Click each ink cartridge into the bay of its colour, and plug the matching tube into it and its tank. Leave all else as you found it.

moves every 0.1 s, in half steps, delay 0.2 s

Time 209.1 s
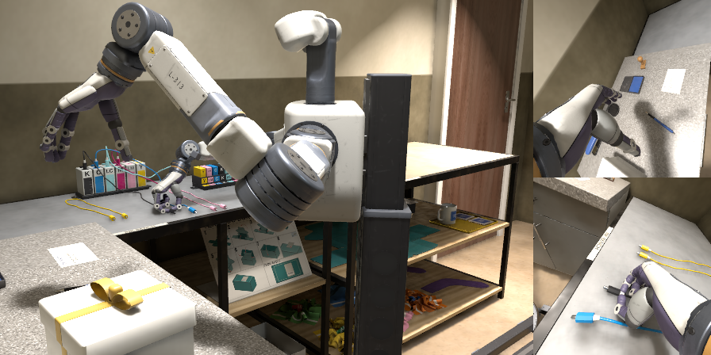C513 R424618631517595473416500446000t517536606i519553607m506543569r490540561l479539555e509572692 L428538455500600500599500488096t515512623i521394624m504394625r487393622l472396602e505544419

R500474500m500500497r500501498l500501498
R500466500
R500464500
R500466500m500501499r499501499l500501499
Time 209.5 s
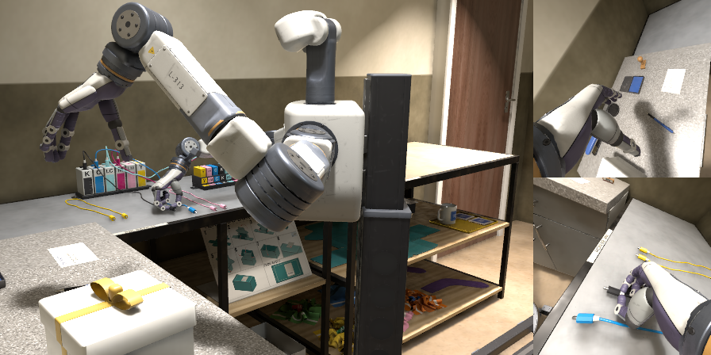C513 R424614631517595473416500446000t517536606i519553607m507544565r490540558l479540553e509570692 L428538455500600500599500488096t515512623i521394624m504394625r487393622l472396602e505544419

R500472500
R500482500
Ri501496498r500502499
hold
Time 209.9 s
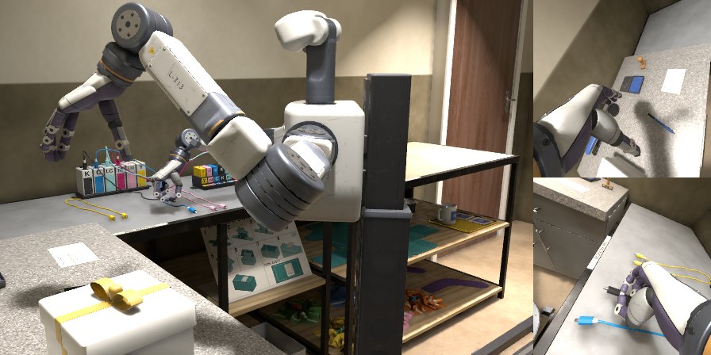C513 R424607631517595473416500446000t517536606i519553607m507544564r490541557l478541552e509569693 L428538455500600500599500488096t515512623i521394624m504394625r487393622l472396602e505544419

hold
hold
R504480509509504505500
R509458521519508511500
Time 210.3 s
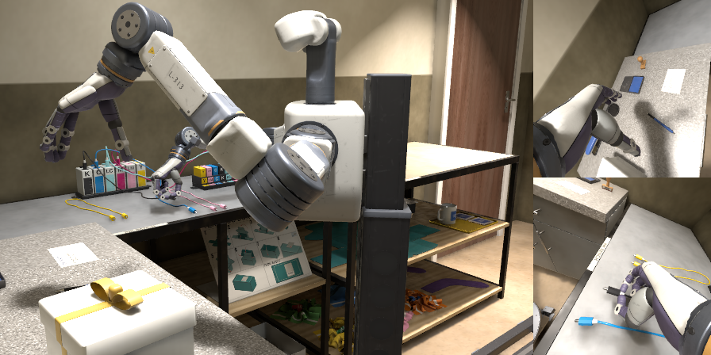C513 R424607631517595473416500446000t517536606i520553607m507544564r490543556l478541551e509569693 L428538455500600500599500488096t515512623i521394624m504394625r487393622l472396602e505544419

R519450548530510517500
R528454576535512520500t501505498
R532456594537514521500
R534460595538514519500t501506497i500495497m500501499
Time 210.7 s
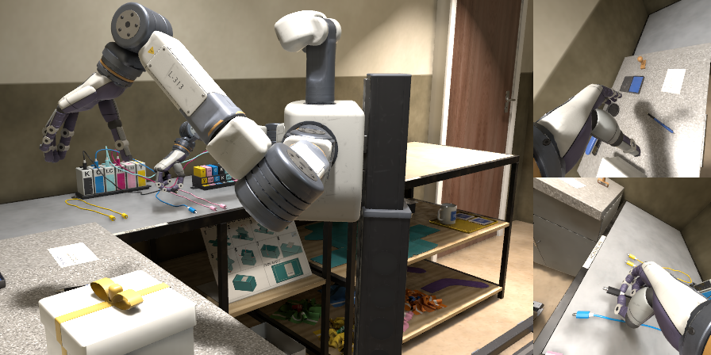C513 R426599639507599488413500451000t517536606i520553607m507544564r490543556l478541551e517561696 L428538455500600500599500488096t515512623i521394624m504394625r487393622l472396602e505544419

R534462598540514518500t501507497i500494497
R534464598541514516500t501508496i501493496
R533468597541514516500i502492496r500500499
R533470599542514515500i501493496
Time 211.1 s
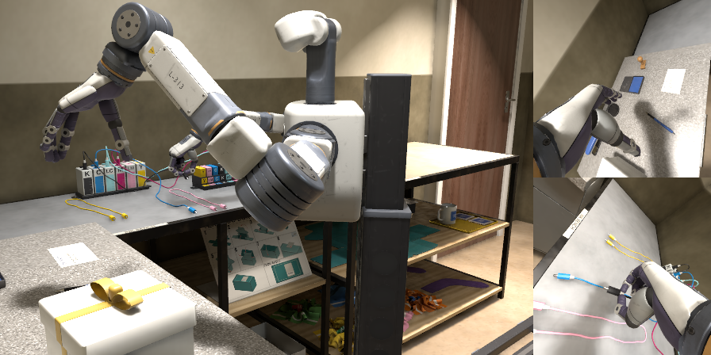C513 R433590661492598517408500461000t517536606i519553607m507545563r490543556l478541551e533552699 L428538455500600500599500488096t515512623i521394624m504394625r487393622l472396602e505544419

R533474599543514513500t501504498i500495498l500501499
R532476598543514513500i499496498
R532480601544514511500
R531484603544514511500r500500501l501499501e553470488
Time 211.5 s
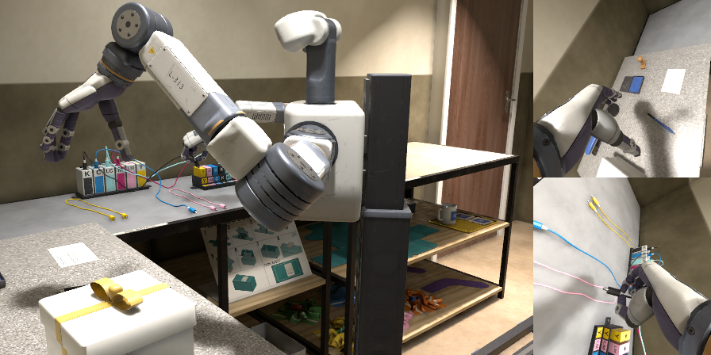C513 R439583683485587547404500470000t517536606i519553608m507545563r490543556l478542551e547543699 L428538455500600500599500488096t515512623i521394624m504394625r487393622l472396602e505544419

R531486600542514510500m500499501e545482489
R531490603545514510500t501505498e536482488
R531492603546516508500
R531496603547516506500
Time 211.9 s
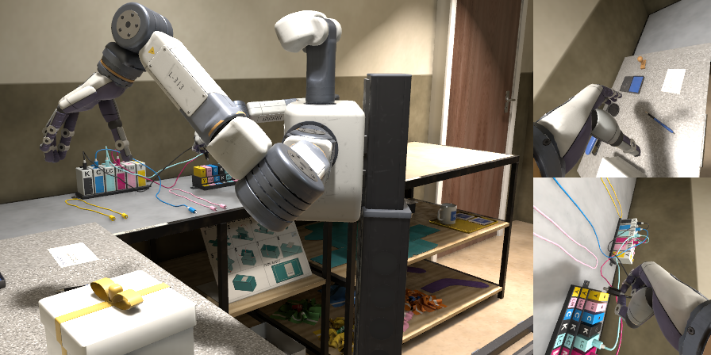C513 R446579706485566574402500481000t517536606i519553608m507545563r490543557l479541551e557538696 L428538455500600500599500488096t515512623i521394624m504394625r487393622l472396602e505544419

R525506590546516503500t501506497i501495497m500501499r500500499
R520518571546514503500t501507497i501494497l500501499
R510528540537510503500t502508496i502493496
R503528515527508501500t502507497i501494497
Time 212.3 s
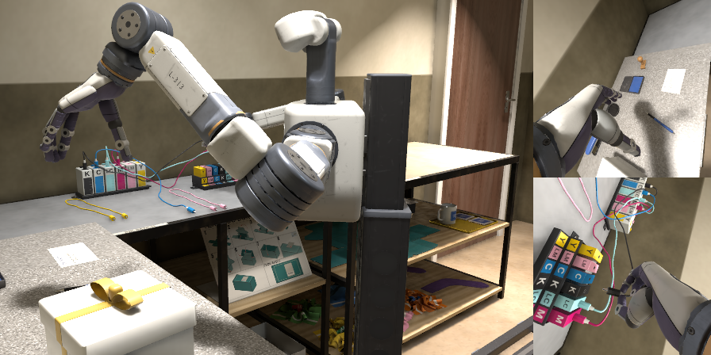C513 R452578728493537593400500492000t516536606i519553608m507545563r490543557l479541552e558537696 L428538455500600500599500488096t515512623i521394624m504394625r487393622l472396602e505544419

R499518502t501505498i500496498
R498506499504502500500
Rl500500501
Rm500499501
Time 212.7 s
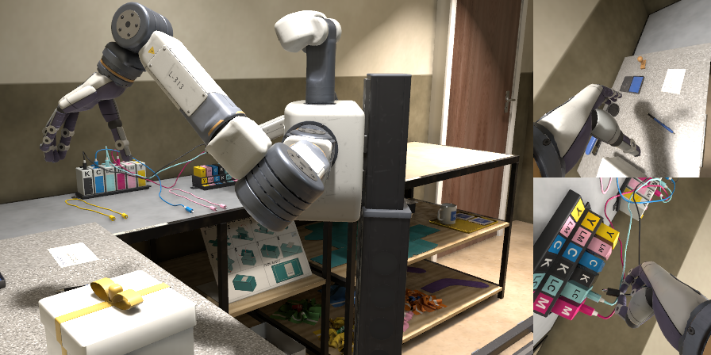C513 R453582731497521598400500497000t516536606i519553608m507545563r490543556l478542551e554539697 L428538455500600500599500488096t515512623i521394624m504394625r487393622l472396602e505544419

hold
hold
hold
hold
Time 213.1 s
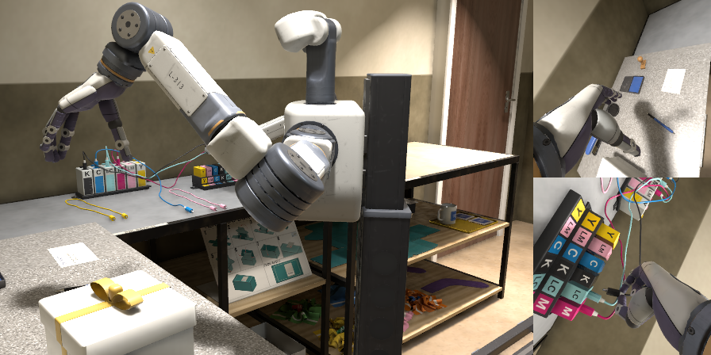C513 R453582731497521598400500497000t516536606i519553608m507544563r490543556l478542551e554539697 L428538455500600500599500488096t515512623i521394624m504394625r487393622l472396602e505544419

hold
hold
hold
hold
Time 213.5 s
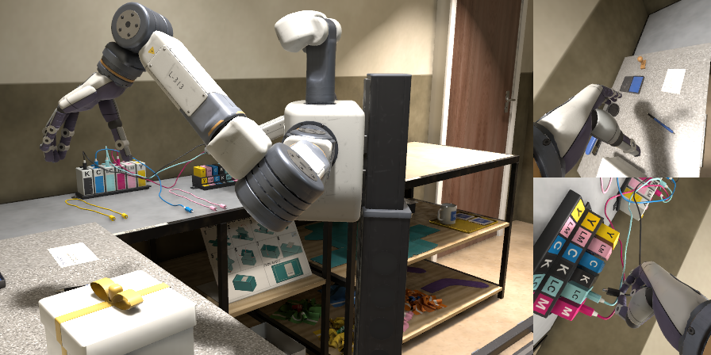C513 R453582731497521598400500497000t516536606i519553608m507544564r490543556l478542551e554539697 L428538455500600500599500488096t515512623i521394624m504394625r487393622l472396602e505544419

hold
hold
hold
hold
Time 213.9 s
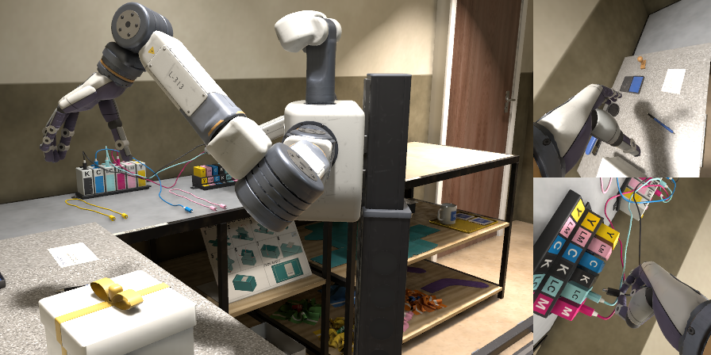C513 R453582731497521598400500497000t516536606i519553608m507544564r490543556l478542551e554539697 L428538455500600500599500488096t515512623i521394624m504394625r487393622l472396602e505544419

hold
hold
R501506498496500511500t502506497i501495497r500500501
R501510498493500524500t502507497i501494497
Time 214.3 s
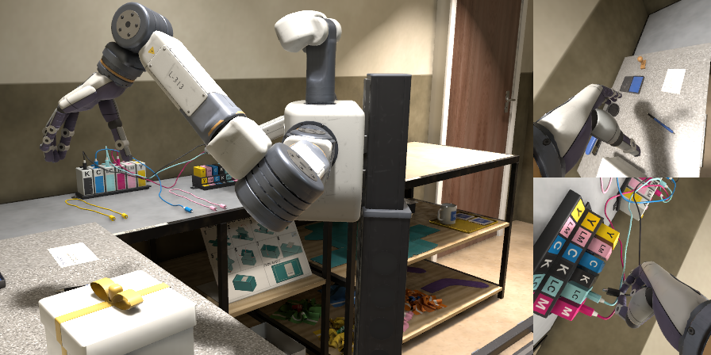C513 R453582731497521598400500497000t516536606i519553608m507544564r490543556l478542551e554539697 L428538455500600500599500488096t515512623i521394624m504394625r487393622l472396602e505544419

R501512498491500527500m500501499r499500500
R500510500491500525500l500500499
R500506500496500516500
R500502500499500506500
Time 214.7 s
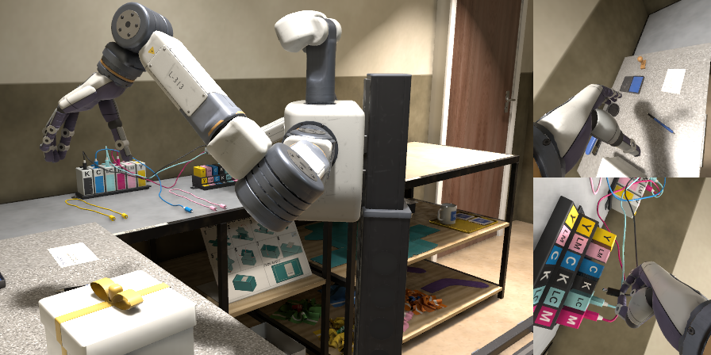C513 R453585731493525596401484497000t516536606i519553608m507545563r490543557l478542552e555540697 L428538455500600500599500488096t515512623i521394624m504394625r487393622l472396602e505544419

hold
hold
R500504500503500499500
R500508500504500500500
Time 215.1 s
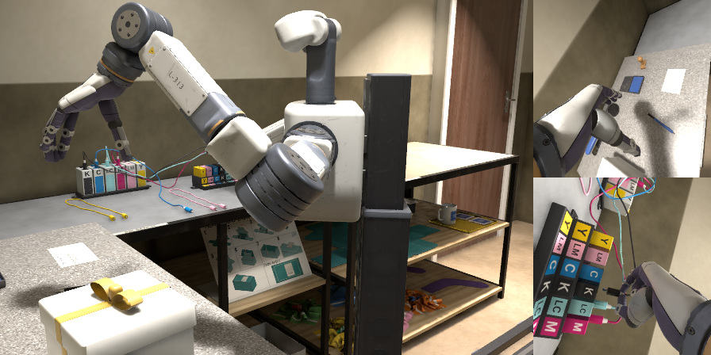C513 R453585731492527596402479498000t516536606i519553608m507545563r489543556l478542551e555540697 L428538455500600500599500488096t515512623i521394624m504394625r487393622l472396602e505544419

R500510500
R500510500
R500512500
R500512500
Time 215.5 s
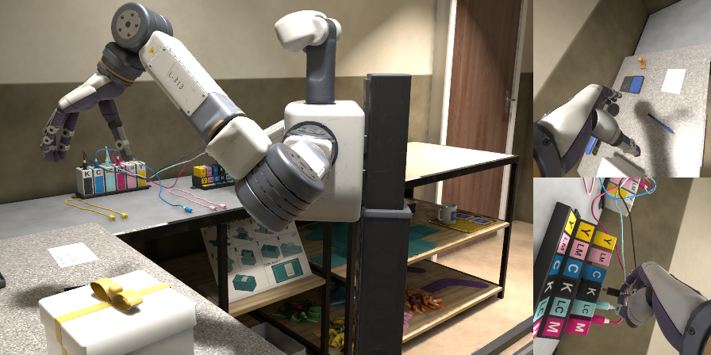C513 R453586731492525597402479497000t516536606i519553608m507545563r489543556l478542551e554540697 L428538455500600500599500488096t515512623i521394624m504394625r487393622l472396602e505544419

R500514500
R500518500t503508496i502492495
R501516503t503510495i502491494
R501514503t504511494i502489493
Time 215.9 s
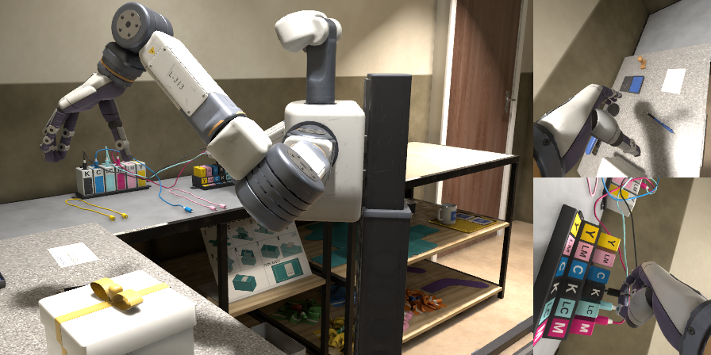C513 R453588731492524597402479497000t515537606i519553608m507545563r489543556l478542551e553541697 L428538454500600500599500488096t515512623i521394624m504394625r487393622l472396602e505544419

Rt504511494i501487492
Rt505512493i502486491
Rt505513493
R501512503t505514492i503484490
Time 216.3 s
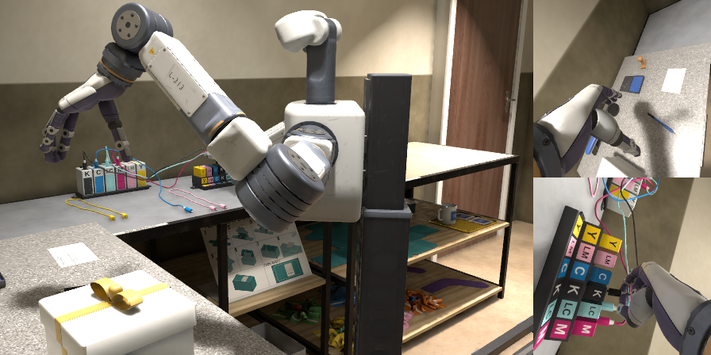C513 R453588731492524597402479497000t514538605i519553608m507545563r489543556l478542551e553541698 L428538454500600500599500488096t515512623i521394624m504394625r487393622l472396602e505544419

R502520504t505515492i504483489
R505530503t506516491
R509538505t506515491i504483488
R509546508
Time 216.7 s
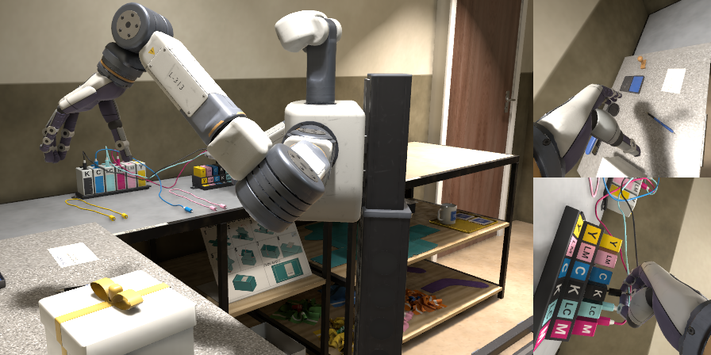C513 R453589731492524597402478497000t514539605i519554608m507545563r489543556l478542551e552541698 L428538454500600500599500488096t515512623i521394624m504394625r487393622l472396602e505544419

R508546507
hold
hold
hold
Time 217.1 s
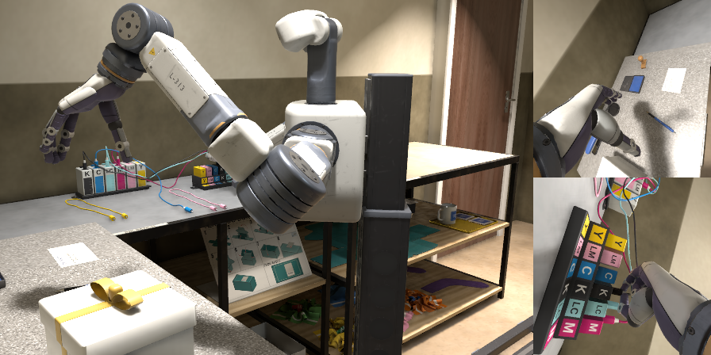C513 R454591731492523597403477497000t514541604i519555609m507545563r489543556l478542551e552541698 L428538454500600500599500488096t515512623i521394624m504394625r487393622l472396602e505544419

hold
R503524502t506511494i504483489
R502510501t505510495i503484490
R501502498t505509495i503485491
R501496498t505508496i503486492
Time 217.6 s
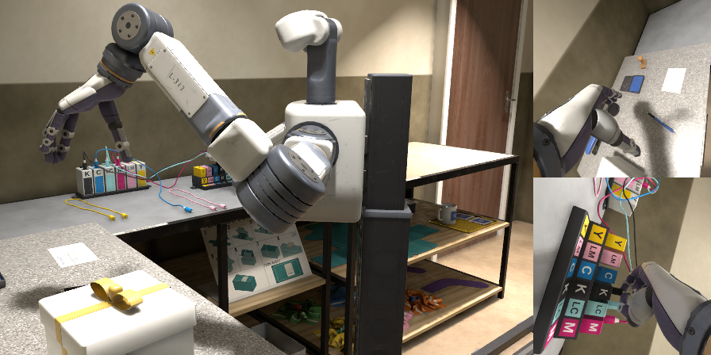C513 R454590731492525597402478497000t514540604i519555609m507545563r489543556l478542551e552541698 L428538454500600500599500488096t515512623i521394624m504394625r487393622l472396602e505544419

R501496498t504508496i502487492
Rt503508496
Rt503508496i502488493
hold
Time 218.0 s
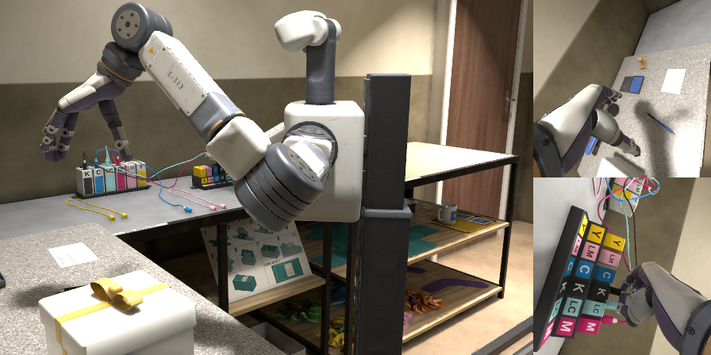C513 R454590731492525597402479497000t516539605i520554609m507545563r489543556l478542551e553541697 L428538455500600500599500488096t515512623i521394624m504394625r487393622l472396602e505544419

R501498498
hold
R503496499t502508496
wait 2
Ri501489493
R501498498t501504498i500493495m500499503r500500502l501500501
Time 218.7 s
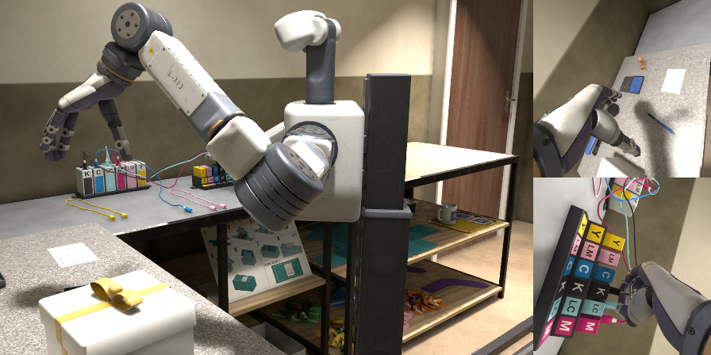C513 R454589731492525597402479497000t517539605i520554609m507545563r489543556l478542551e553540697 L428538455500600500599500488096t515512623i521394624m504394625r487393622l472396602e505544419

Rt501497500i499502498m500498507r501498506l501498505
Rt501492501i499509499m500499507r501498505l501496506
Rt501491501i499510499r500498507l501498506
R500500500i499509500m500500502
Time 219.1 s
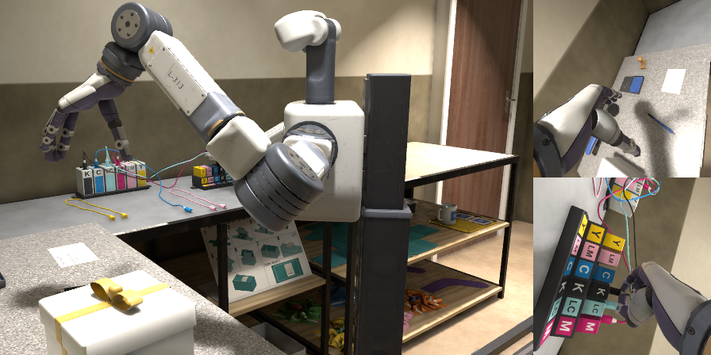C513 R454589731492525597402479497000t517536606i519557608m507543568r490541561l478540555e553540697 L428538455500600500599500488096t515512623i521394624m504394625r487393622l472396602e505544419

Rt500497500i499503500m500500505r500500504l500501503
Rl500500502
Ri500499500
hold
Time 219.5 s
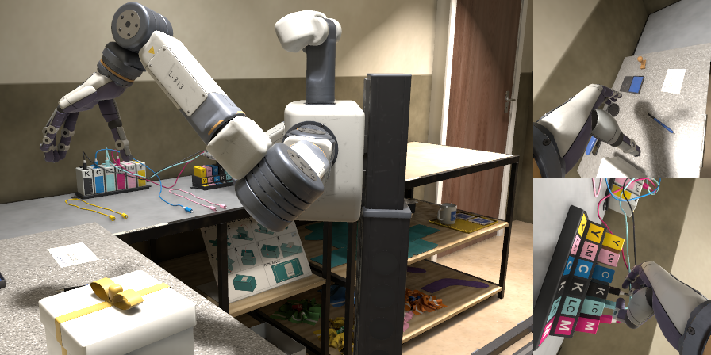C513 R454589731492525597402479497010t517529606i517565608m507544573r490540566l478539559e553540697 L428538455500600500599500488096t515512623i521394624m504394625r487393622l472396602e505544419

R501500498
R500500491
R502500480
R504500465497498498500
R505500447492494498500
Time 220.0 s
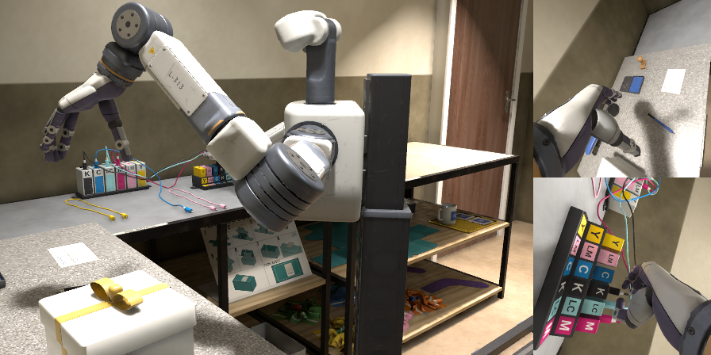C513 R454589730492525597402479497010t517529606i518564608m507544574r490540566l479539560e553541697 L428538455500600500599500488096t515512623i521394624m504394625r487393622l472396602e505544419

R501496425483486497500
R496496406473478494500
R487496398464470491500e527488490
R479496396455464486500
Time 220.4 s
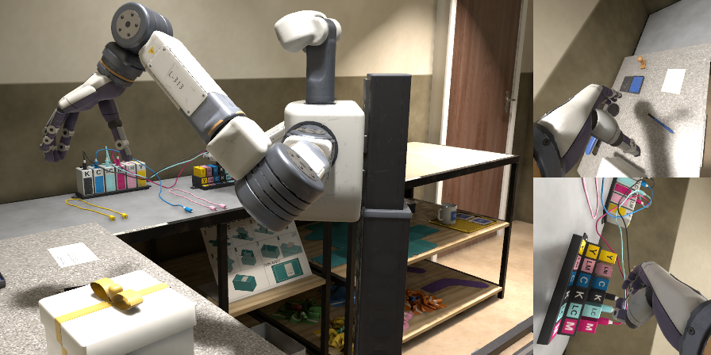C513 R454589717486534593402481492010t517529606i518564608m507544574r490540566l479539560e556538696 L428538455500600500599500488096t515512623i521394624m504394625r487393622l472396602e505544419

R474498396453462482500
R471498396452462480500
R470502398453462478500
R470506398454464476500
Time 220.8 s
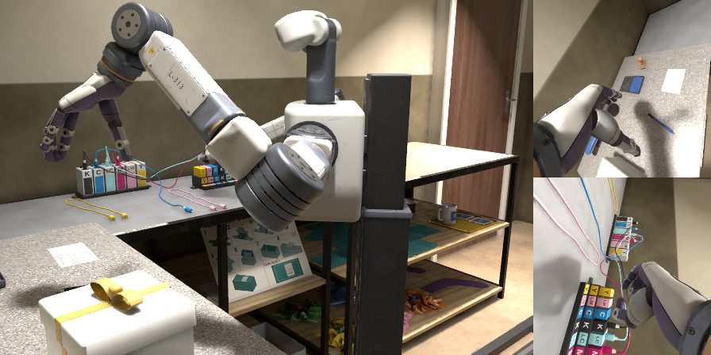C513 R449590693470563572405486472010t517529606i518564608m507544574r490540566l479539560e559535695 L428538455500600500599500488096t515512623i521394624m504394625r487393622l472396602e505544419

R468510399456464473500
R466514398457464471500
R468520399458466469500
R467524401460468466500
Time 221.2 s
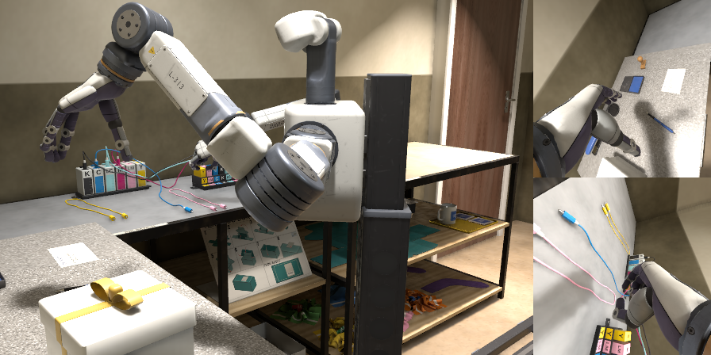C513 R443592670470587539413491451010t517529606i518564608m507544574r490540566l479539560e550540698 L428538455500600500599500488096t515512623i521394624m504394625r487393622l472396602e505544419

R467526401463468463500
R467528401466468462500e387586493
R471534417471470463500e393570483
R477540439476474466500
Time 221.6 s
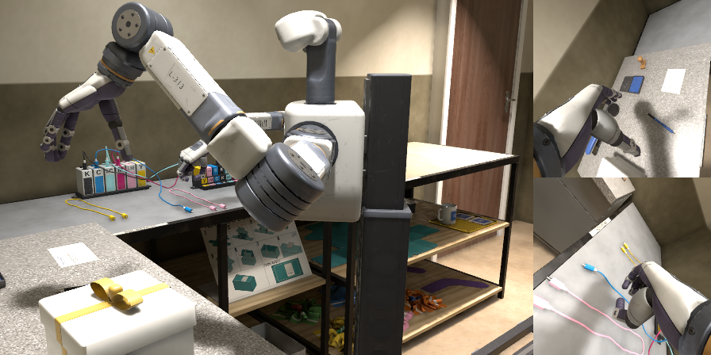C513 R437598647489599507426496433010t517529606i518564608m507544574r490540566l479539560e528558699 L428538455500600500599500488096t515512623i521394624m504394625r487393622l472396602e505544419

R487538465481480473500
R494532487488486481500
R498518499493494492500
hold
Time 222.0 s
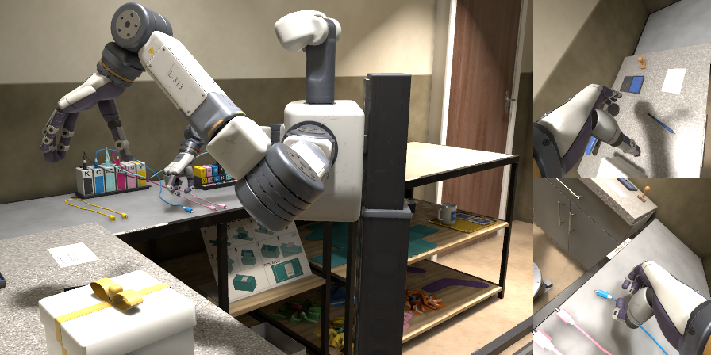C513 R433606635512599490438500421010t517529606i518564608m507544574r490540566l479539560e513567694 L428538455500600500599500488096t515512623i521394624m504394625r487393622l472396602e505544419

R502500501500500500500
hold
R500502500502500501500
R502508497507500508500
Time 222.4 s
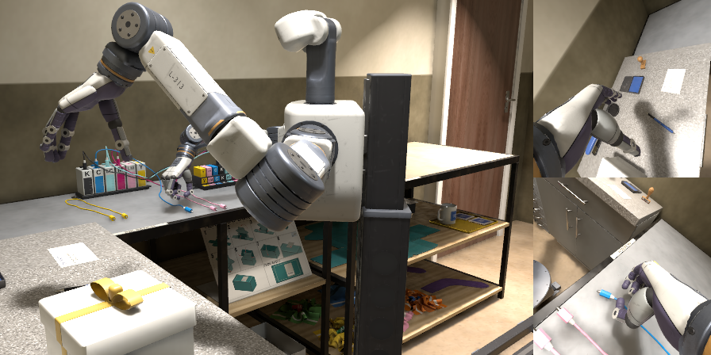C513 R433607635515598489440500420010t517529606i518564608m507544574r490540566l479539560e513568694 L428538455500600500599500488096t515512623i521394624m504394625r487393622l472396602e505544419

R505516496512500516500
R507524495514500520500
R507530495514500520500
R505530496511500513500
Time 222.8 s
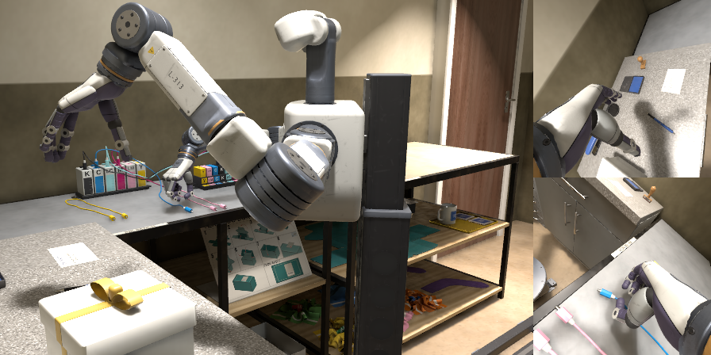C513 R434610635507600495440500420010t517529606i518564608m507544574r490540566l479539560e516567695 L428538455500600500599500488096t515512623i521394624m504394625r487393622l472396602e505544419

R503526499505500507500
R502518501
R500512500
R500506500
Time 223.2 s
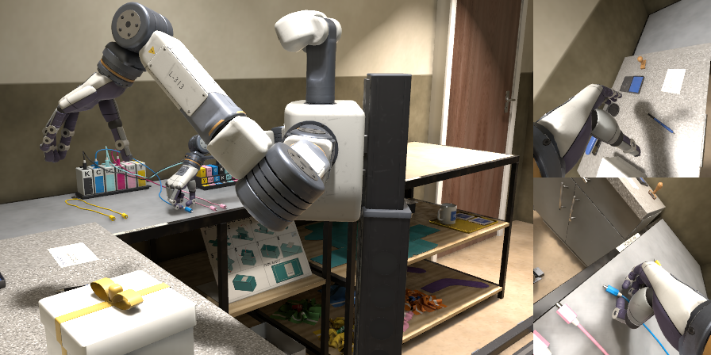C513 R434616634498600501440500420010t517529606i518564608m507544574r490540566l479539560e518568695 L428538455500600500599500488096t515512623i521394624m504394625r487393622l472396602e505544419

hold
hold
hold
Rt500505500i500495500
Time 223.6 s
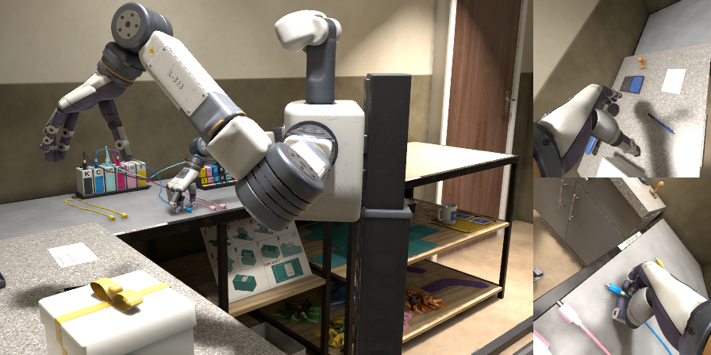C513 R434617634498600501440499420010t517529606i518564608m507544574r490540566l479539560e518568695 L428538455500600500599500488096t515512623i521394624m504394625r487393622l472396602e505544419

hold
Ri501495500
Ri501495500
Rt500501500i501495500
Rt500497500i500495500
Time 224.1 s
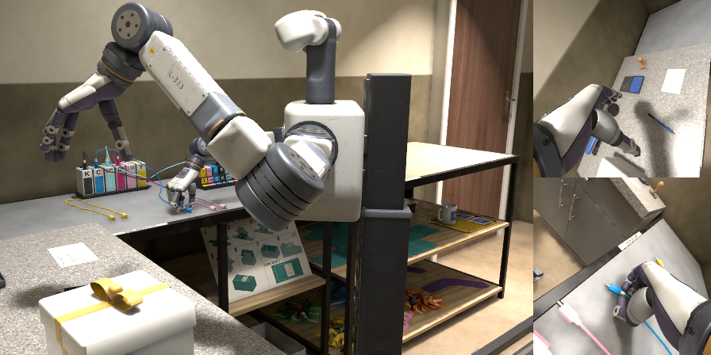C513 R434617634498600501440499420002t517534606i518559608m507544574r490540566l479539560e518568695 L428538455500600500599500488096t515512623i521394624m504394625r487393622l472396602e505544419

Rt500496500i500495500
Rt500500499i500499499
Rt501506498i501496497m500500498r500500498l500500499
Rt500504501i500498500m499500500r499500500l501500500
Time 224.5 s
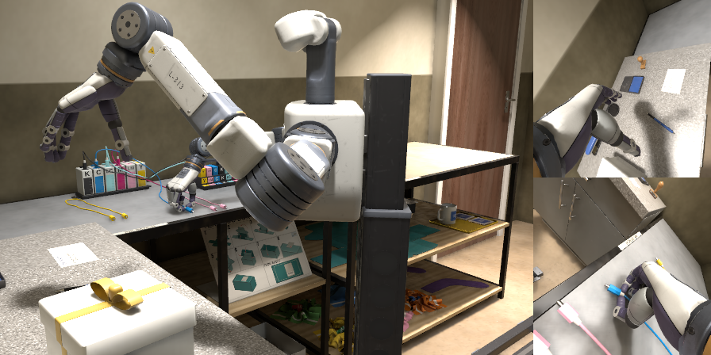C513 R434617634498600501440499420002t517532606i519553608m507544574r490540566l479539560e518568695 L428538455500600500599500488096t515512623i521394624m504394625r487393622l472396602e505544419

Rt500499501i500500501
Rt500503499i500496499m500500499r500500499l500500499
Rt501508496i502492495m500500497r500500497l500500497
Rt501511495i502490494
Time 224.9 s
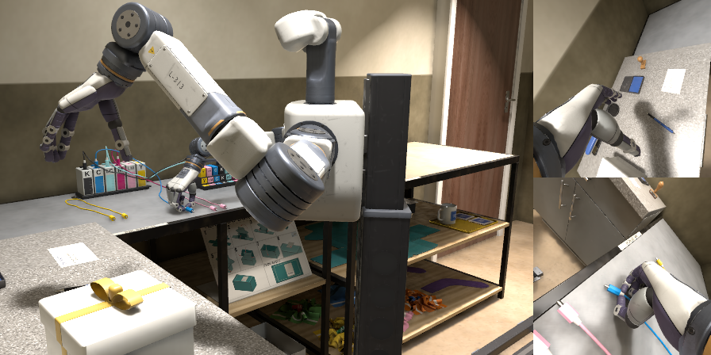C513 R434617634498600501440499420000t517534607i519553608m506544574r490540566l479539559e518568695 L428538455500600500599500488096t515512623i521394624m504394625r487393622l472396602e505544419

Rm500500497r500500497l501501497
Rm500500497r500500497
Rm500500497l501501498
Rm500500497r500500497l500500498
